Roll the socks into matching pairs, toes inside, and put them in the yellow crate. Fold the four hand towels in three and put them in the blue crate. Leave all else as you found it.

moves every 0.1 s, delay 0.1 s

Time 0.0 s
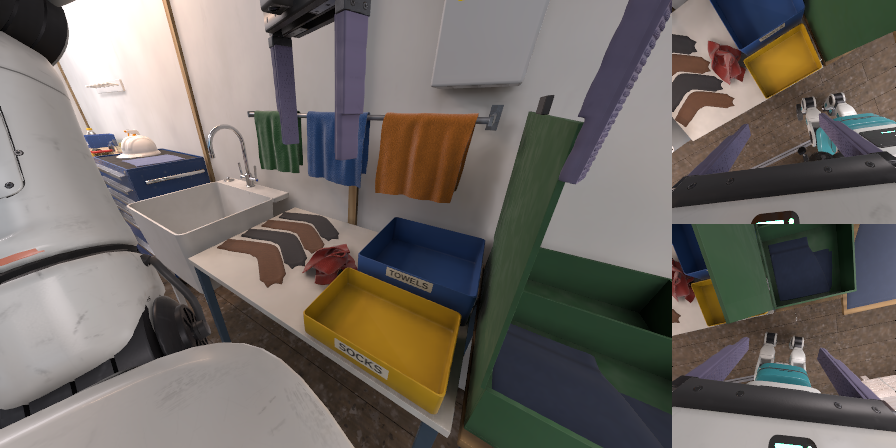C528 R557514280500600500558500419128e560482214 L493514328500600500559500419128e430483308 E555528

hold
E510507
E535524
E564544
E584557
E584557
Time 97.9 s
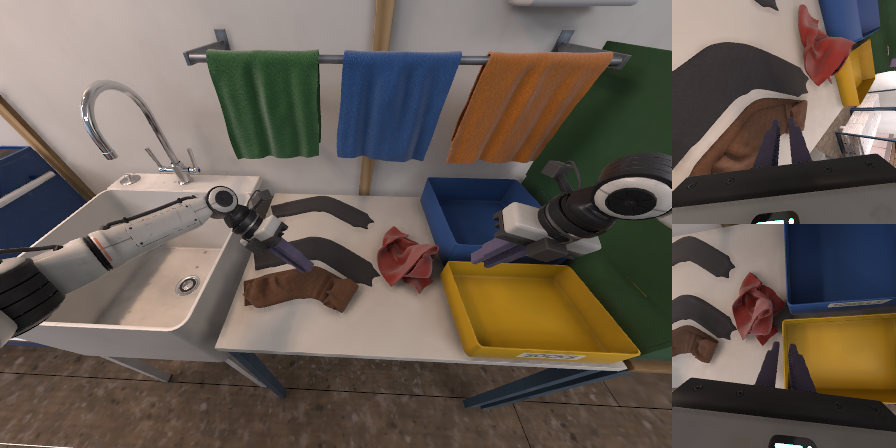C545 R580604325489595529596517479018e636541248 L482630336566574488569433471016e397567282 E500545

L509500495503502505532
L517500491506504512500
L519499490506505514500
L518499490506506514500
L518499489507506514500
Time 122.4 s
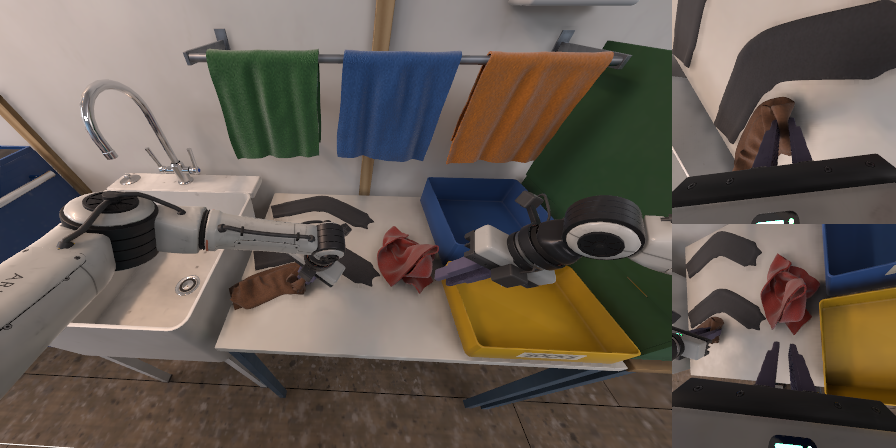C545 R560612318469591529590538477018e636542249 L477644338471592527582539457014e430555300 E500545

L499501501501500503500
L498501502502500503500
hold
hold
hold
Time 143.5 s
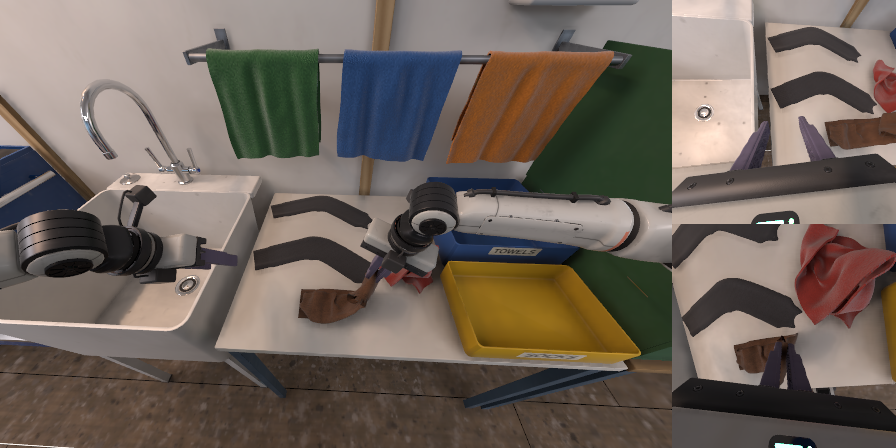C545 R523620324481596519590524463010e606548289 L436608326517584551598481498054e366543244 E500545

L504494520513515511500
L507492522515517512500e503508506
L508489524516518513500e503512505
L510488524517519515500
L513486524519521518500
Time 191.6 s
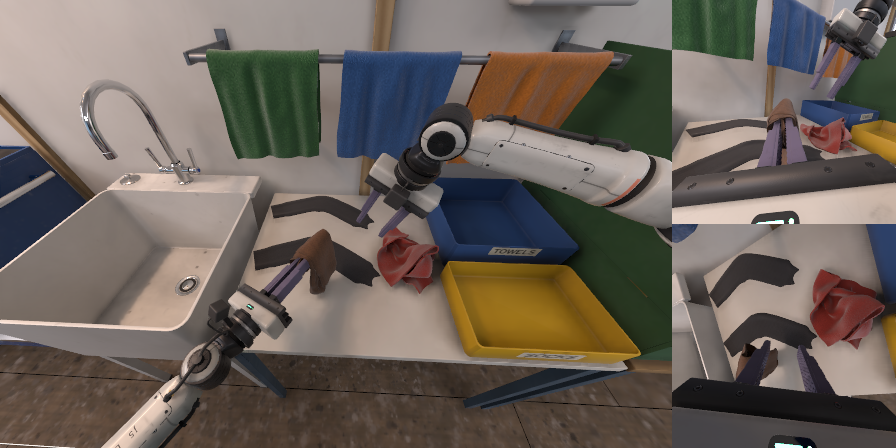C545 R521598345474594523583534456050e603541291 L483612331554500584579467449008e406607211 E500545

L500499500480500468500
L500500500479500468500
L500500500479500469500
L500500500479500469500
L500500500479500468500
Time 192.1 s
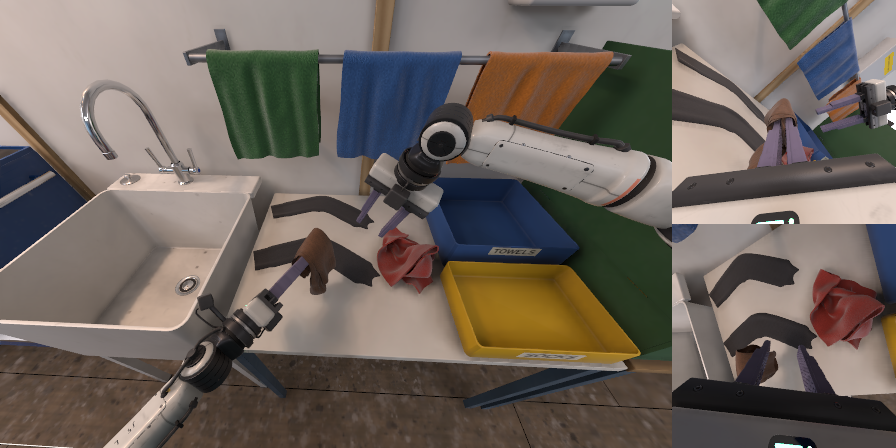C545 R521598345474594523583534456050e603541292 L483612332554500584540412474008e407607211 E500545

L500499500480500468500
L500500500480500469500
L500500500479500469500
L500500500479500468500
L500500500479500468500
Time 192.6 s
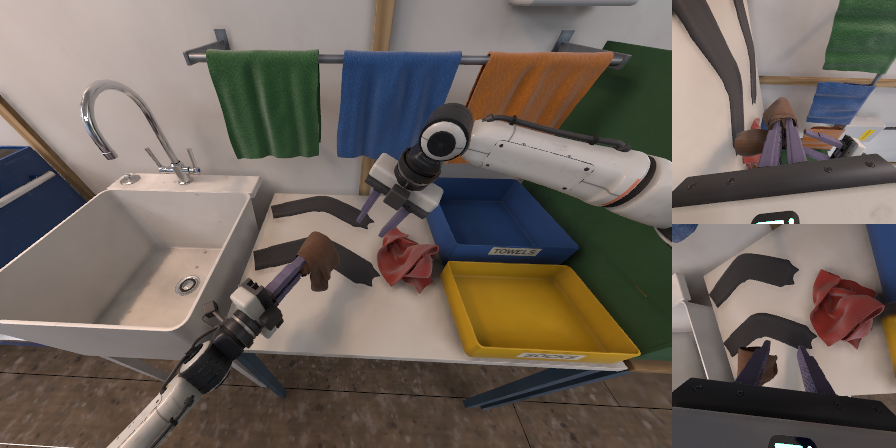C545 R521598345474594523583534456050e603541291 L483612332554500584480403513008e407607211 E500545

L500500500479500469500
L500500500480500469500
L500500500480500468500
L500500500479500468500
L500500500479500469500
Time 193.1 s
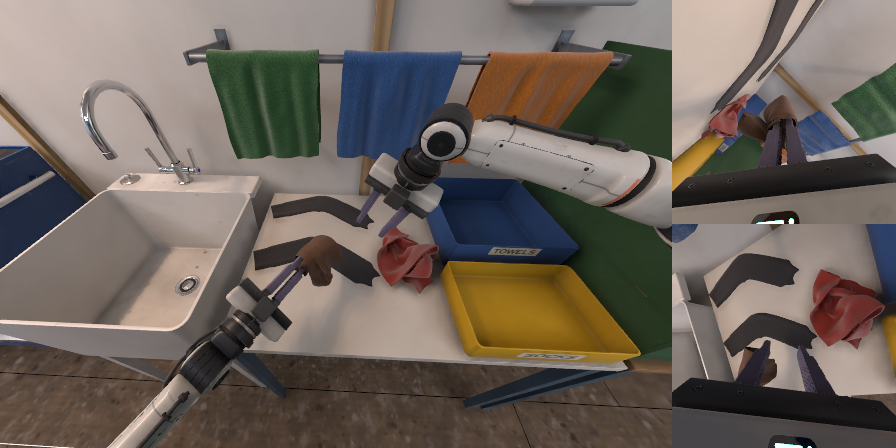C545 R521598345474594523583534456050e603541291 L483612332554500584430445545008e407607211 E500545

L500500500481500471500
L500500500489500482500
L500500500496500494500
hold
hold
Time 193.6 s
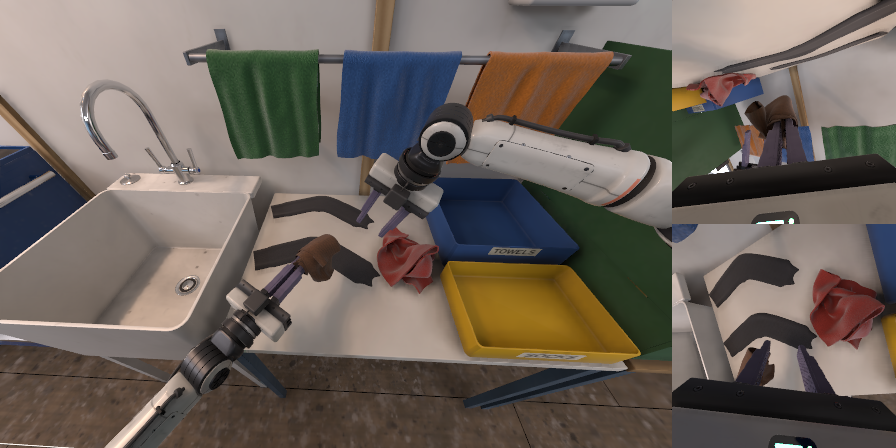C545 R521598345474594523583534456050e603541291 L483612332554500584416491554008e407607211 E500545

hold
hold
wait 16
R488499497498501497540 L500500500504500505500
R475497493496501494540 L500500500507500511500
R470496492494501493540 L499500500508500513500
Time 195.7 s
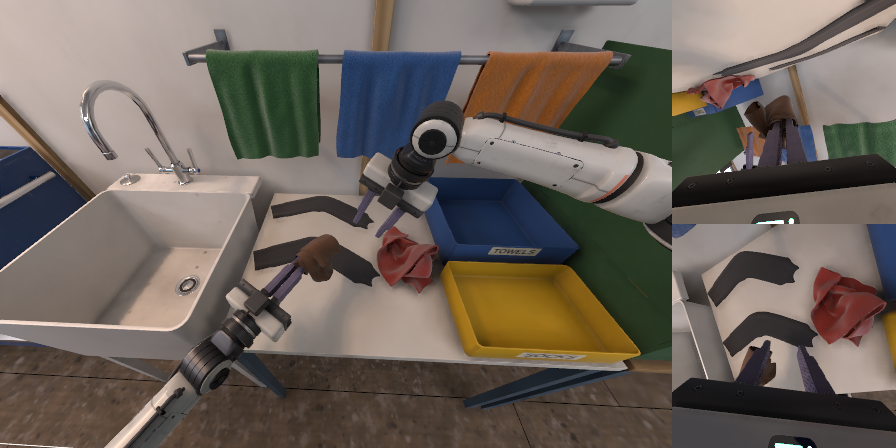C545 R517598344477595521584531455050e601541293 L483612332554500584417483554008e406607211 E500545

R472496492494502493540 L500499500509500513500
R472497492495502493533 L500500500509500513500
R471497493495502493500 L500500500508500513500
R472497493494502493500 L500500500508500513500
R472496492494502493500 L500500500509500513500
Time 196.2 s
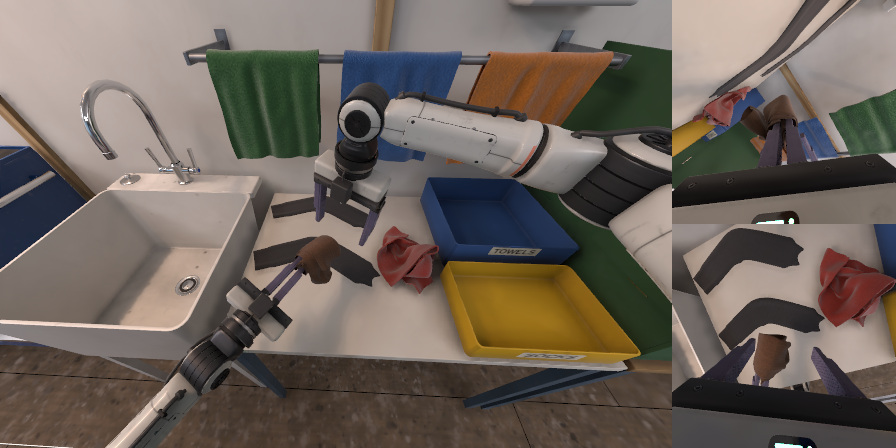C545 R503596340489599512585515450104e579537302 L483612332554500584424457549008e407607211 E500545

R472496492495502493500e454489504 L500500500509500513500
R474499493496502493500 L500500500508501512500
R484507496498501496500 L500500500505501507500
R494517499
R500521501500500501500
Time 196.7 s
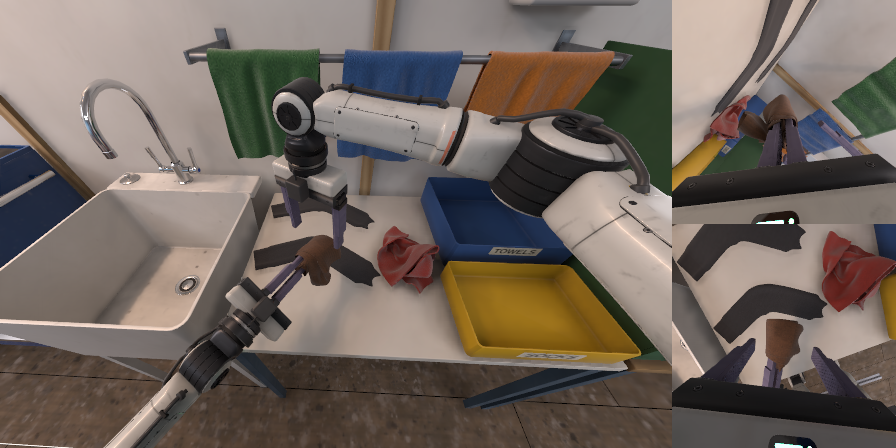C545 R490597336503600503584500446104e557533303 L483611332555500584436435542008e407607211 E500545

R500521500
R500521500
R500521501
R500521500
R499520500
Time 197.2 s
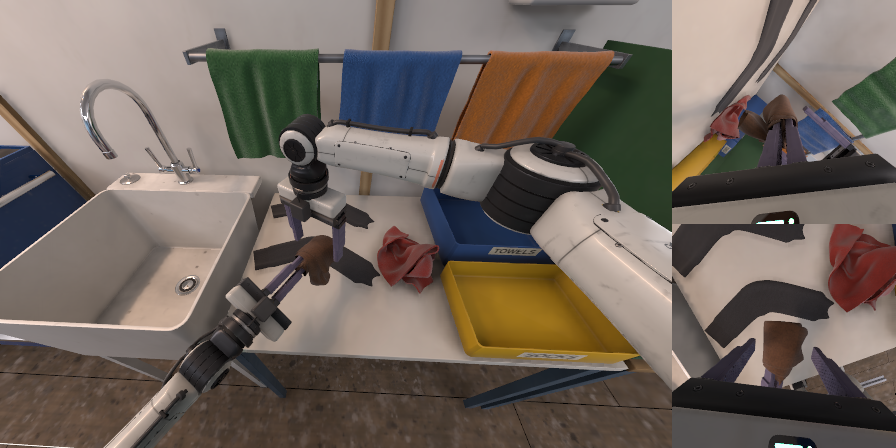C545 R489609336502600503584500446104e557540304 L483611332555500584436436542008e406607211 E500545

R499521500
R500519501
R500512500
hold
hold
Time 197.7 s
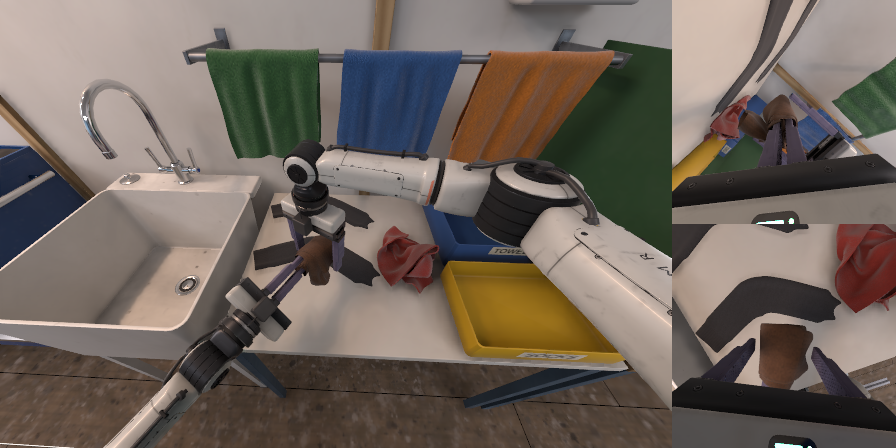C545 R489618336502600503584500446104e556545303 L483611332555500584436436542008e406607211 E500545

hold
hold
hold
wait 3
R499500501500500500460
R498500502500500500460
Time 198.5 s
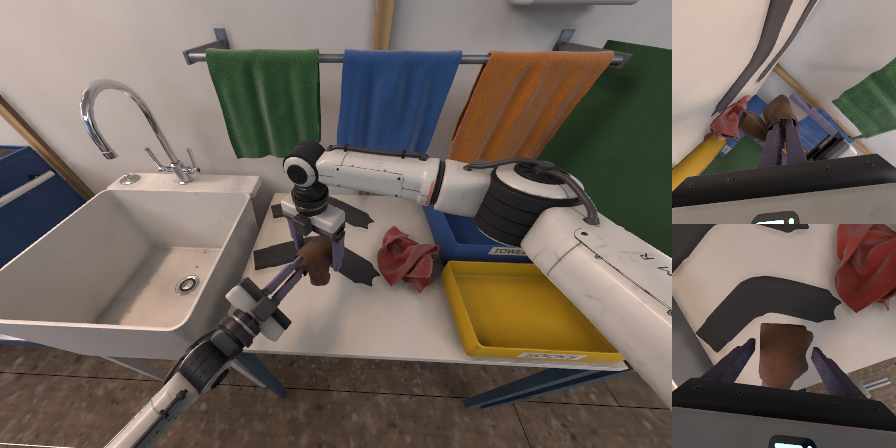C545 R489617336502600503584500446104e556545303 L483611332555500584436436542008e406607211 E500545

R497500502500500500460
R497500501
R497501501500500500460
R497501502500500500490
R498500501500500500490
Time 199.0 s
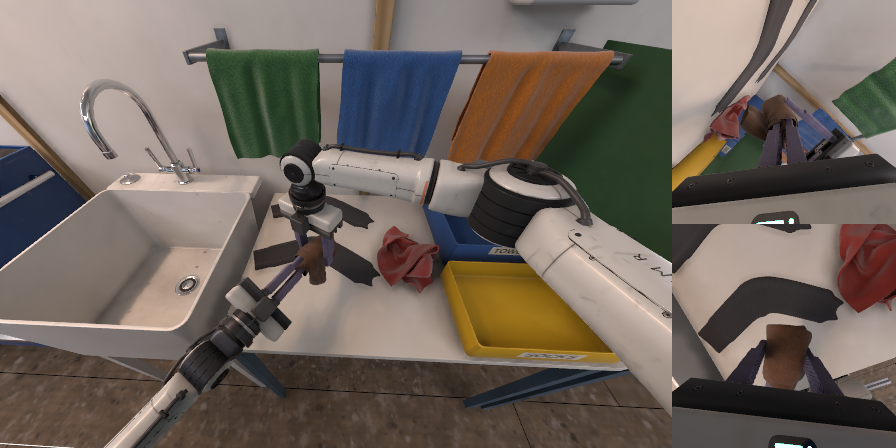C545 R488618337502600503584500446064e554546303 L483611332555500584436436542008e406607211 E500545

R500500500500500500490
R500500500500500500490
hold
hold
R499500500500500500497 L500500500500500501500
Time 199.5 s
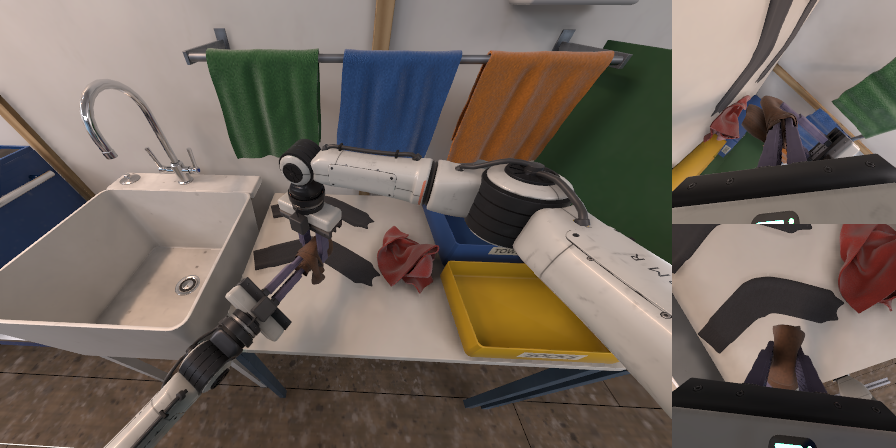C545 R487618337502600503584500446036e554546303 L483611332554500584436436542008e406607211 E500545

hold
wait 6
R500499500500500500497
hold
hold
R499500500
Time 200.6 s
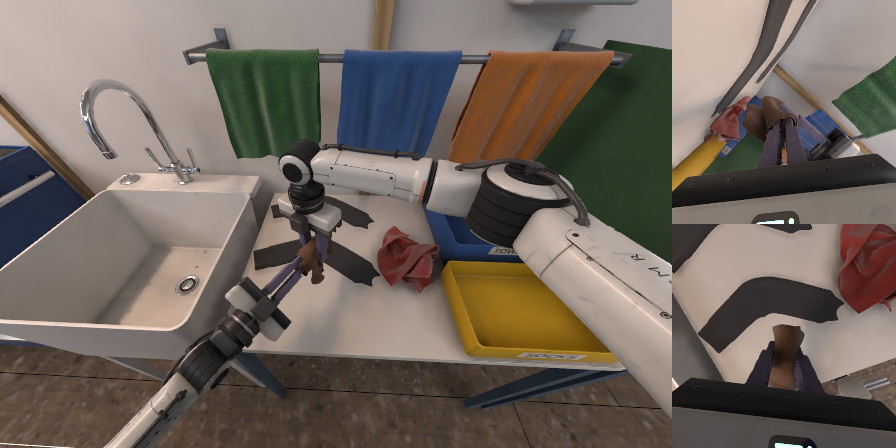C545 R487618337502600503585500447032e554546303 L482611332554500584436435541008e406607211 E500545

R499500500500500501497
hold
R499500500500501500497
hold
hold
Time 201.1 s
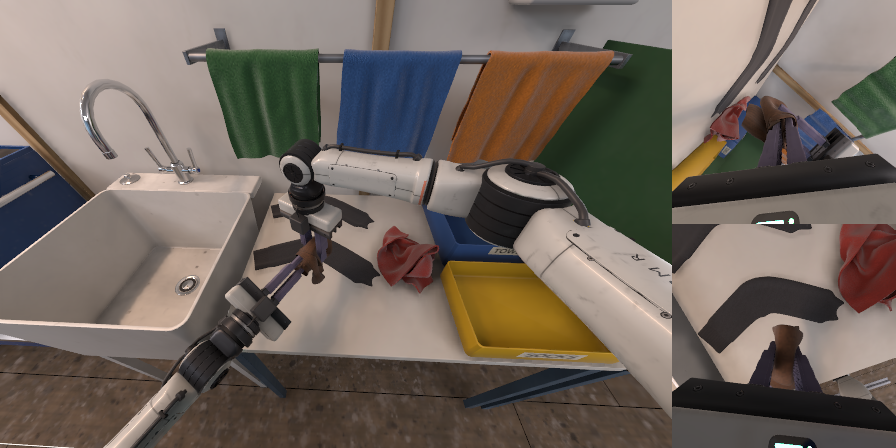C545 R487618337502600503584500446028e554546303 L482611332554500584436435541008e406607211 E500545

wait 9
L502500499500500500505
hold
hold
hold
R499499500500500500497
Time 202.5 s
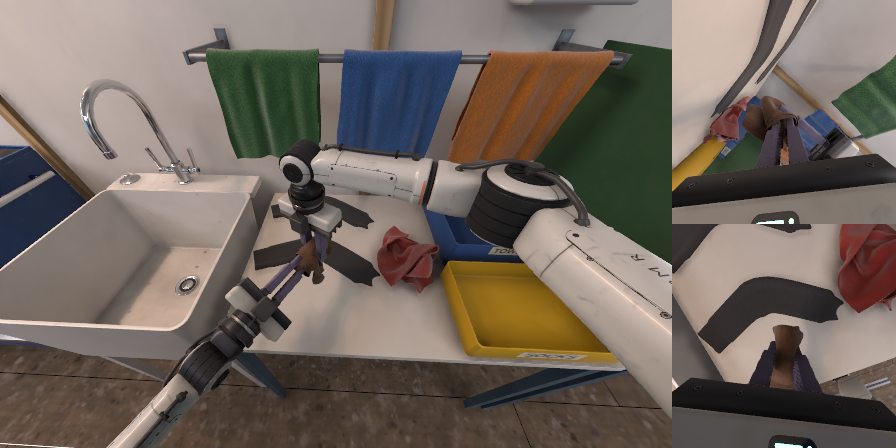C545 R487618337502600503584500446028e554546303 L482611332554500584436435541012e407607211 E500545

hold
hold
L501500500
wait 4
R501500503
R502500506
R503500507
R504500507500500500497
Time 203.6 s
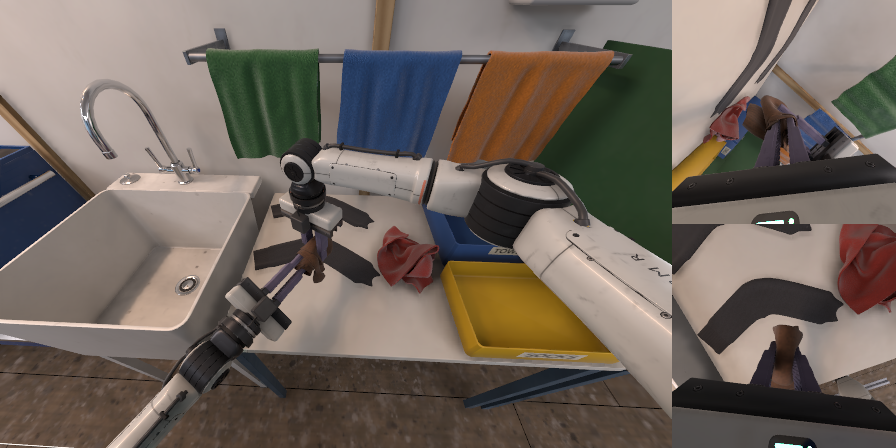C545 R488618338502600503585500447027e554546303 L482611332554500584436435541013e407607211 E500545

R505500507
R505500507
R506500509
R508500511
R508500512501500500497
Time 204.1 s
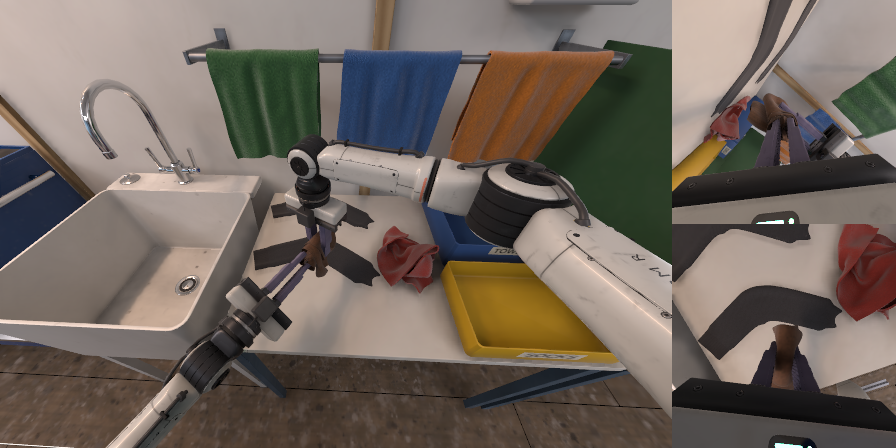C545 R491618343502600503585500447025e554546303 L483611332554500584436435541013e407607211 E500545

R508500512
R508500512
R507500511
R504500506
hold
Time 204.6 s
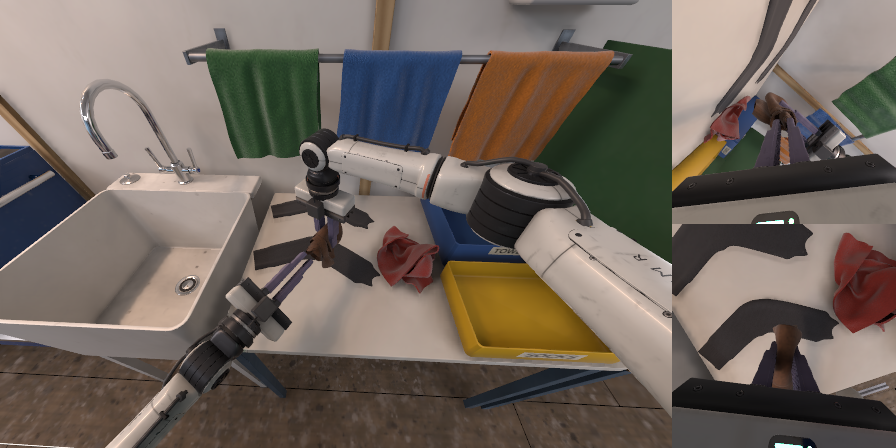C545 R495618349502600503584500447024e554546303 L483611332554500584436435541013e407607211 E500545

R500500500500500500500
hold
R500500500
R503499499500501500500
R515496496501504501500
R528492493501507502500e539494501
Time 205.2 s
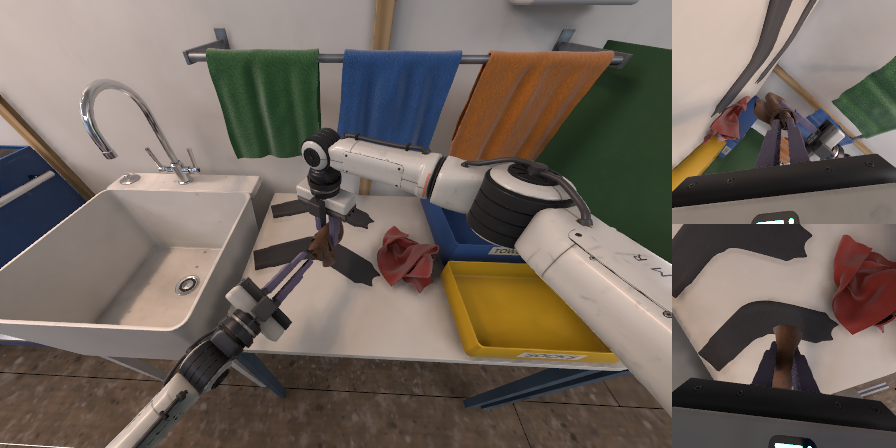C545 R496618349502600503584500446024e555546303 L483611332554500584436435541013e407607211 E500545

R534491492501508502500
R534492492501508502500
R534492491501508502500
R534491491501509501500
R534491492500509501500
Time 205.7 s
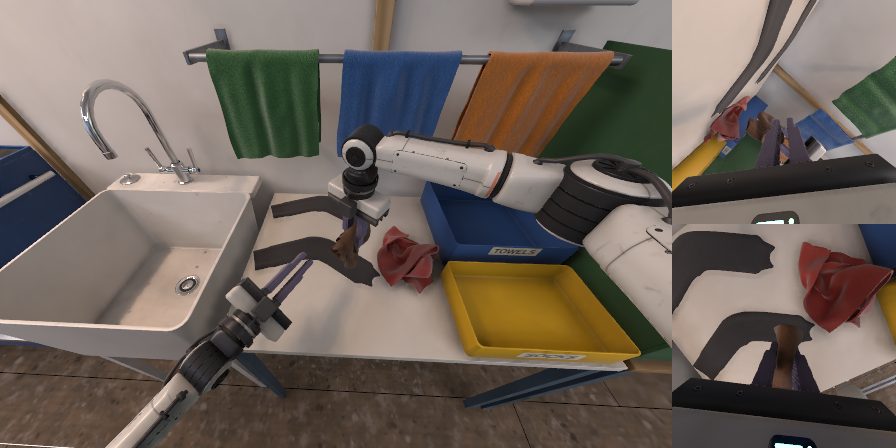C545 R513614345499600506575505434024e578544302 L483612332554500584436435541013e407607211 E500545

R534492491500509502500e535495488
R537496488501510502500e537495485
R539499484501511501500
R540500483500512501500
R540500483500512501500
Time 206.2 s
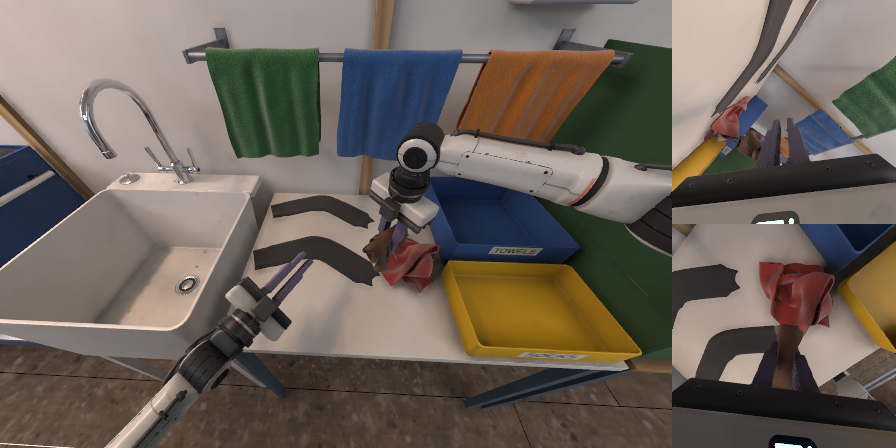C545 R534610339497600509561509422023e600542294 L483611332554500584436435541013e407607211 E500545

R540500483500512501500
R540500483500513501500
R540500483500513501500
R539500483501512501500e529497467
R539500483501512501500e527497465
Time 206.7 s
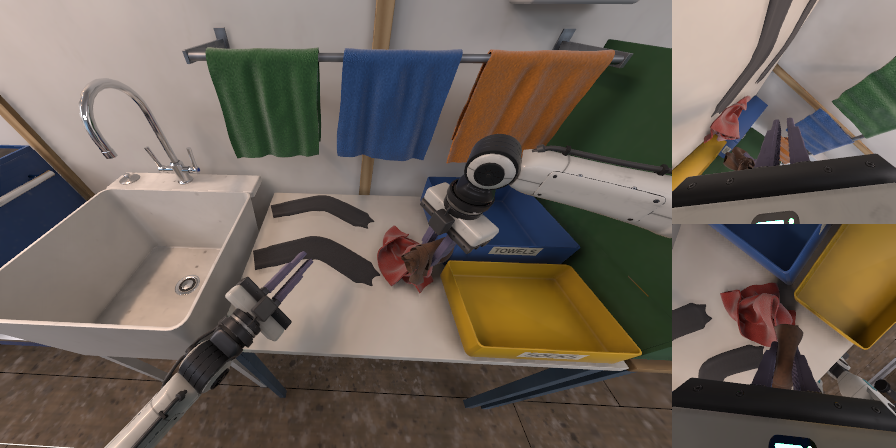C545 R556610330497599511541512409023e619543278 L483611332554500584436435541013e407607211 E500545

R540501483500512501500e524496465
R540501483500512501500
R539500484500512501500
R533505484500511501500
R527511485500510500500
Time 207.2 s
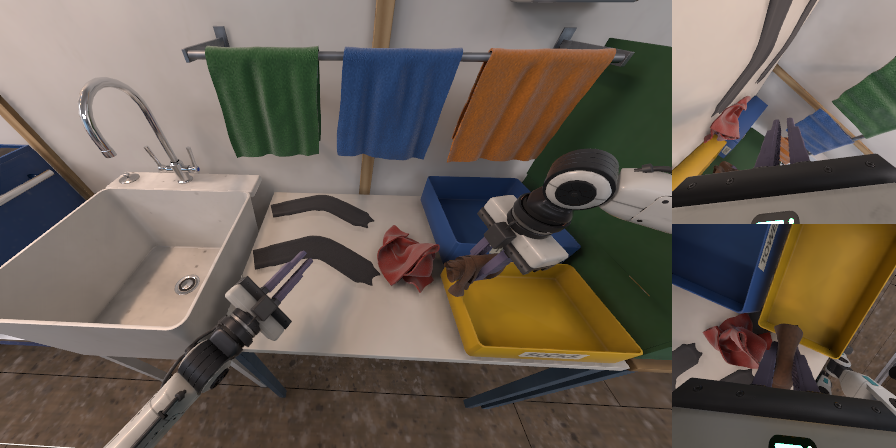C545 R578609321497599514518514403023e633540257 L483610332554500584436435541013e406607211 E500545

R525513486500510499500
R525513486499509499500
R524513486499509500500
R523514487500509500500
R515518491
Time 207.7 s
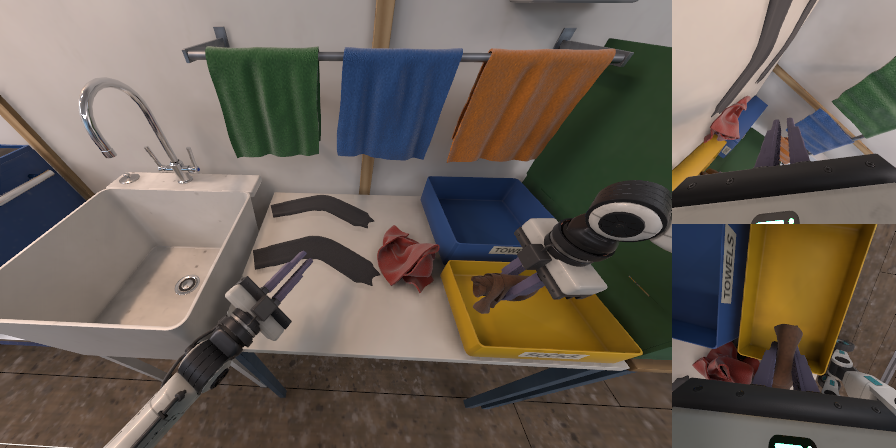C545 R593616313500599514500514401023e637541243 L483611332554500584436435541013e406607211 E500545

R505521496
R501522500
R501523500
R502523499
R501521499
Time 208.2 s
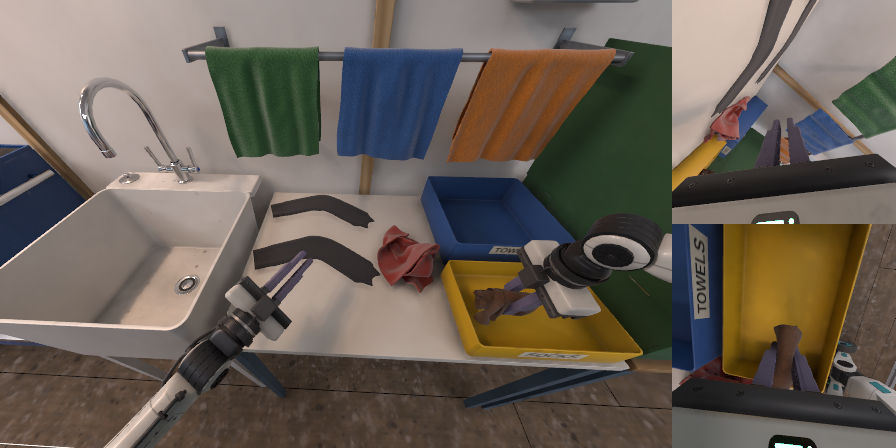C545 R597628310501599514496514401023e638542241 L483611332554500584436435541013e407607211 E500545

R500513499
hold
hold
hold
hold
hold
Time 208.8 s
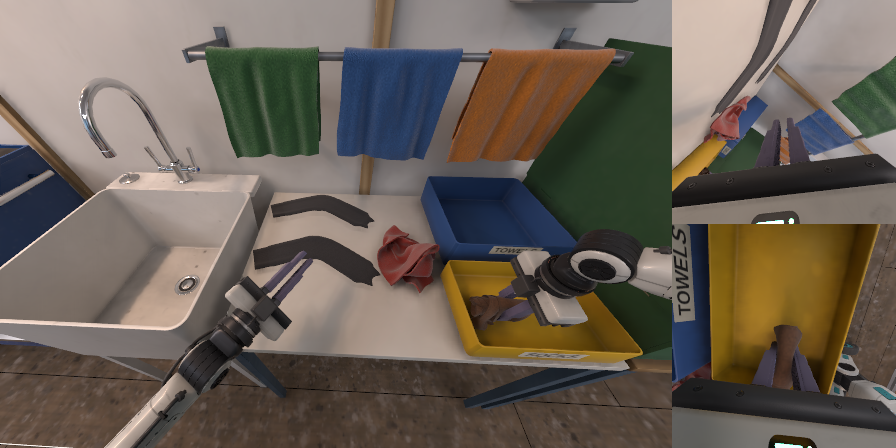C545 R597634310501599514496514401023e637543242 L483611332554500584436435541013e407607211 E500545

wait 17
R499505496
R499510492
R499511490
R498511489
R498510489
